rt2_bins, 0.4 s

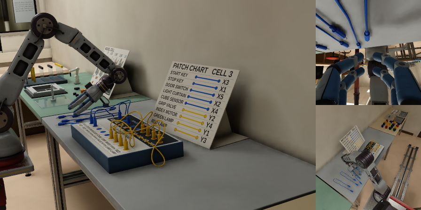R 635 -19 77, -81 19 -55, -24 -97 2, 18, tips 19 -17 146, 18 17 147, -18 17 147, -18 -17 146. Base. Camera 219 -1824 510, 41 88 -23, 90 -43 -6

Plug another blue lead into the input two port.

0 129 128 114 128 128 128 219 128 128 128 128 128 128 128 128 128 128 128 128 128 128 128
